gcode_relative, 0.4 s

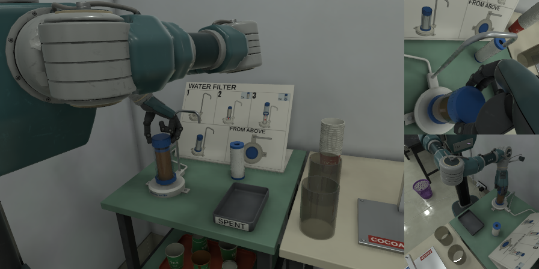R 409 137 172, -12 7 -99, 87 -48 -13, 52, tips 16 12 125, 24 79 125, 6 79 125, -10 40 65, -21 39 58. Camera -128 -504 499, 70 62 -37, 64 -76 -7

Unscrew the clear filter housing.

G91 G1 X0.1 Y1.6 Z0.2 A0.2 B0.0 C50.2 S36.0
M100 (thumb) 0.6 11.8 -5.2
M100 (index) -0.8 -8.8 -2.1
M100 (middle) -0.2 -8.7 -2.5
M100 (ring) 0.1 -0.1 -2.5
M100 (little) 0.1 1.0 -1.2
